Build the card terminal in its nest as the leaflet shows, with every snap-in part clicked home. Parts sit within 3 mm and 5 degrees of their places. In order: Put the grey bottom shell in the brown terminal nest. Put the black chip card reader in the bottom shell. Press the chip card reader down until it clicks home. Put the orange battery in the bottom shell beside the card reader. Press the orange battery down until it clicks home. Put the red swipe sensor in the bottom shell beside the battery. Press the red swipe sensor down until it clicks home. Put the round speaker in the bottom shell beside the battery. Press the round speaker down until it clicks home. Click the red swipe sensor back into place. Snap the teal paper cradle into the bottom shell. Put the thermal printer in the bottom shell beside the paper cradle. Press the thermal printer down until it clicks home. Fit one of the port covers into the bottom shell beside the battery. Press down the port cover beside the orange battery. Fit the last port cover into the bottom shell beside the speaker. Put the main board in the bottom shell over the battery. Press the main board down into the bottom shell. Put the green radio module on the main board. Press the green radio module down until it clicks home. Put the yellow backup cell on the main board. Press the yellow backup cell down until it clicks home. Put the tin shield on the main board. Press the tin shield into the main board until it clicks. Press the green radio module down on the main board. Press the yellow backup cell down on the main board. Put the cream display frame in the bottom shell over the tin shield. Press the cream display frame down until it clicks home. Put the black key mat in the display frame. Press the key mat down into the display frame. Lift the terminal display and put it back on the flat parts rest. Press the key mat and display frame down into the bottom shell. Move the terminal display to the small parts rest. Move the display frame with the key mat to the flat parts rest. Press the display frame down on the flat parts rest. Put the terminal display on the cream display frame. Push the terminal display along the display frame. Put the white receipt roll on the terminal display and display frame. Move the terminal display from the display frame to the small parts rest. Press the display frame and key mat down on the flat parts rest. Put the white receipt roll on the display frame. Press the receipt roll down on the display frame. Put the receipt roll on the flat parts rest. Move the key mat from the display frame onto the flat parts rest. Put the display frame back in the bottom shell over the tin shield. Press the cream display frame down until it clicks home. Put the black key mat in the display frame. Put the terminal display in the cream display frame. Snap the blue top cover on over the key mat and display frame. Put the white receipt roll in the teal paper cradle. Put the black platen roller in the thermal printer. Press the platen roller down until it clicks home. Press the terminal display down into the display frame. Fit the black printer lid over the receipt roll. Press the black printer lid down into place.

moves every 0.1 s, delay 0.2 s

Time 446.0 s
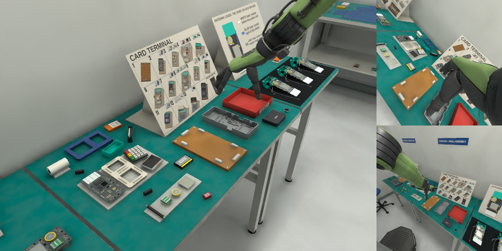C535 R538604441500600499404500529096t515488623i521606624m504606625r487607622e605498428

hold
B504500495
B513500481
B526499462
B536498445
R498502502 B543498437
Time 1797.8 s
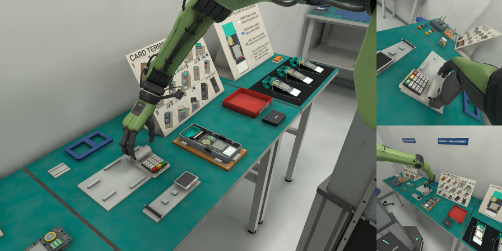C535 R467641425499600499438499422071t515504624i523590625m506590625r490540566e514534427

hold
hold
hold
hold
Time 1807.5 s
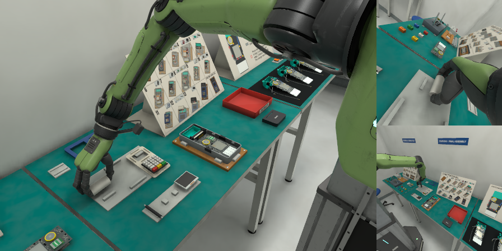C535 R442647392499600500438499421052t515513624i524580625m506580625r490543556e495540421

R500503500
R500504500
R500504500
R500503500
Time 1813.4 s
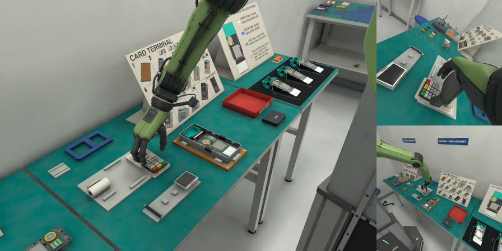C535 R477641417500600500434500425063t515508625i524585625m506586626r490540566e522529427

R500501500
R500506500e500506500
R500509500e500510500
R500507499
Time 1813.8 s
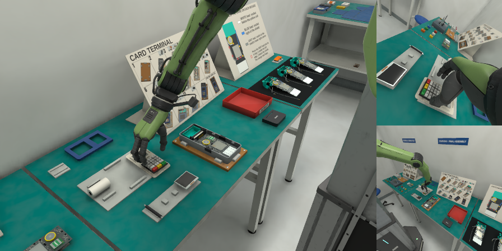C535 R477641417500600501434500425063t515508625i524585625m506586626r490540566e522529427

hold
R500500500
R500500500
hold
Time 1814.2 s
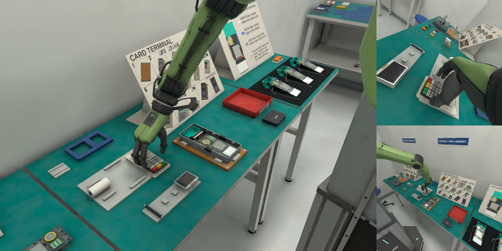C535 R477644417500600500434500425063t515508625i524585625m506586626r490540566e522532427

hold
hold
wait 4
R501500500
R502500500
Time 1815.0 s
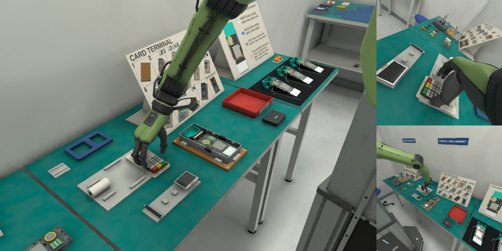C535 R477644417500600501433500425063t515508625i524585625m506586626r490540566e522532427

hold
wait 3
R500501499
R500502499
R500503500
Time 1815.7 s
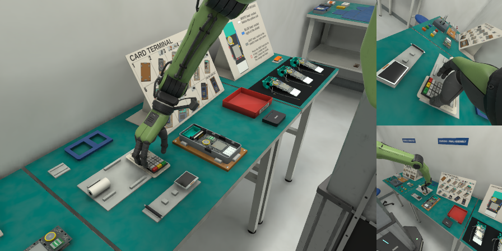C535 R477644417500600500434500425063t515508625i524585625m506586626r490540566e522532427

R500503501e499504500
R500504500
R500505499
R500504500
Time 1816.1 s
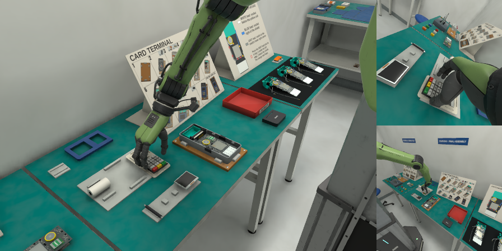C535 R477645417500600500434500425063t515508625i524585625m506586626r490540566e522533427

R500504500e500505500
R500504500
R500505500e499505500
R500504500
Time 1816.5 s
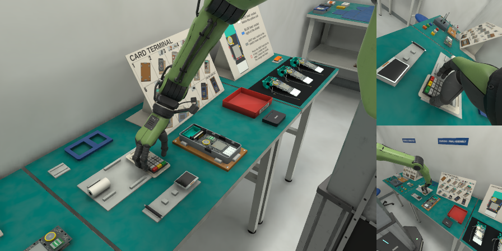C535 R477647417500600500434500425063t515508625i524585625m506586626r490540566e522535427

R500503499
R500502499e500502500
hold
hold
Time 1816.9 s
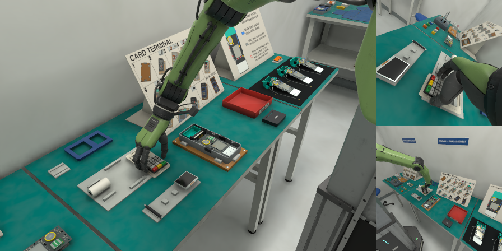C535 R477648417500600501433500425063t515508625i524585625m506586626r490540566e522536427

hold
Rt500505500i500494500m500494500
Rt500501500i500498500m500496500
Rt500505500i500498500m500497499r500500499
Ri500495500m500495500r500500501
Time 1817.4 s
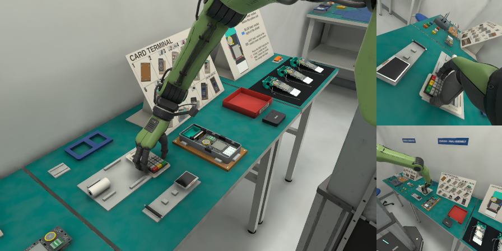C535 R477649417500600500434500425060t515509625i524584625m506585626r490540566e522537427

Rt500504500i500495500m500495500
Rt500504500i500495500m500495500r500500501
Rt500501500i500499500m500499500
Rt500505499i500498499m500498499r500500498
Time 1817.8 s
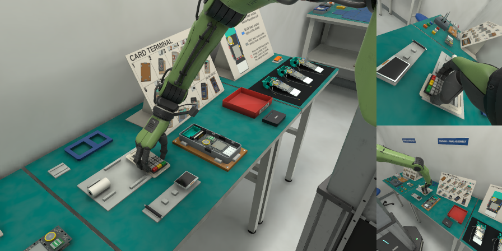C535 R477649417500600500434500425051t515513625i524579626m506579626r490540566e522537427

Rt500507499i500497499m500497499r500500497
Rt500508499i500496500m500496499r500500497
Rt500508499i500496500m500495499r500500497
Rt500510499i499495500m500494499r500500497
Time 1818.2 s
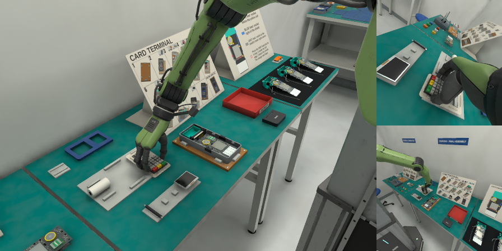C535 R477649417500600500434500425048t515514624i524577625m506578625r490540565e522537427

Ri499494499r500500497
Rt501510499r500500497
hold
Rt501511499r500501497
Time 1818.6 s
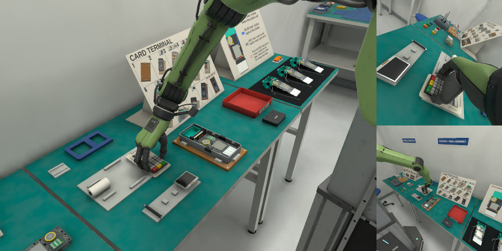C535 R477649417500600500434500425046t515515624i524576625m506577625r490540561e522537427

hold
hold
Rr500501499
hold
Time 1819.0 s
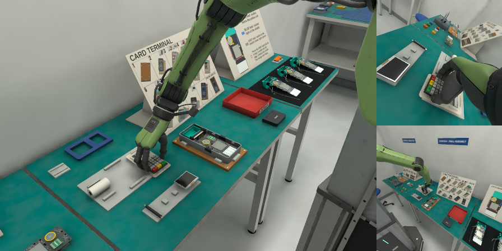C535 R477649417500600500434500425046t515515624i524576625m506576625r490541557e522537427

hold
R501496500r500501499e500496500
R501490500e500490500
R501487500e500487500
R501491500
hold
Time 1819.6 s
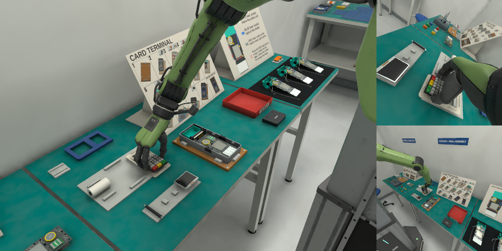C535 R477647417500600500434500425046t515515624i524576625m506576625r490543556e522535427

hold
R499500500
hold
hold
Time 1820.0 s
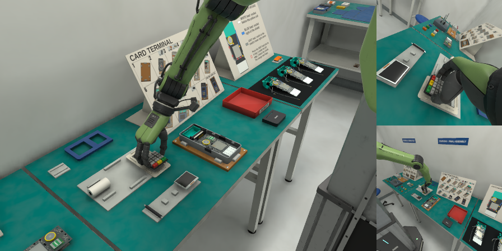C535 R478645417500600500434500425046t515515624i524576625m506576625r490543556e522533427

hold
hold
hold
hold
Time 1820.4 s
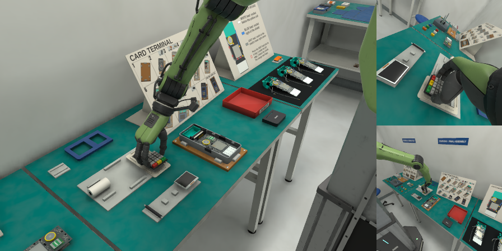C535 R477645417500600500434500425046t515515624i524576625m506576625r490543556e522533427

R494496496
R486493492500499500500
R476488486499498500500
R470485482499498500500
R468483479500498500500
R470484480500498500500
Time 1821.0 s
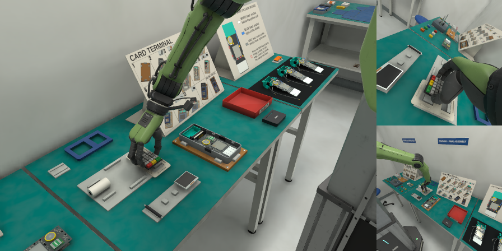C535 R472642414500600500435500424046t515515624i524576625m506576625r490543556e518531427

R476486483
R483489486500499501500
R491494492
hold
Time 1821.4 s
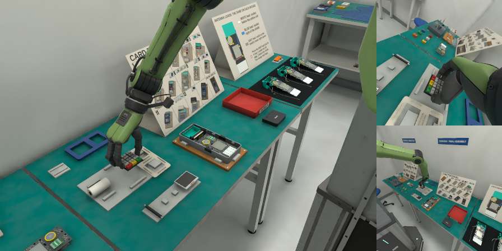C535 R460636406501600500437500423046t515515624i524576625m506576625r490543556e509526426

hold
hold
hold
hold
R500505500e499505500
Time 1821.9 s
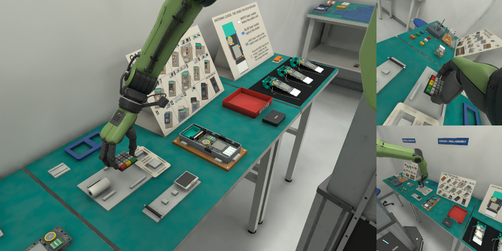C535 R458634404500600500437500422046t515515624i524576625m506576625r490543556e507525425

R500513500e499513500
R500521500e501521500
R500525500e501524500
R499524500e500524500
R499518499e498519500
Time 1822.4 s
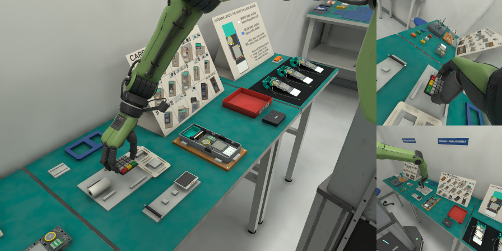C535 R458639404500600500437500422046t515515624i524576625m506576625r490543556e508529425

R500510499
hold
R501499500
hold
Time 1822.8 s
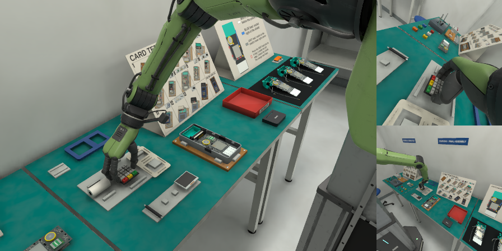C535 R458647404500600500437500422046t515515624i524576625m506576625r490543556e507537425

hold
hold
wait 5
R500502500e499502500
R500506500e499506500
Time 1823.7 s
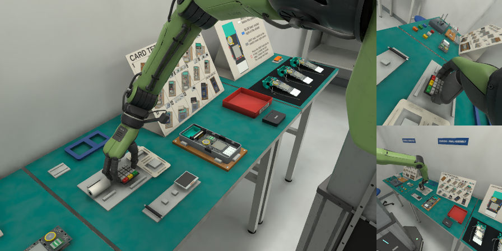C535 R458647404500600500437500422046t515515624i524576625m506576625r490543556e507537425

R500508500e499508500
hold
R500502500
hold
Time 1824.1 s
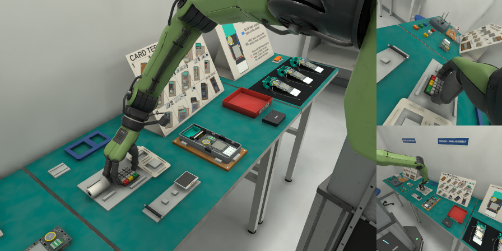C535 R458649404500600500437500422046t515515624i524576625m506576625r490543556e507539425

Rt502511499m499495499
hold
hold
hold
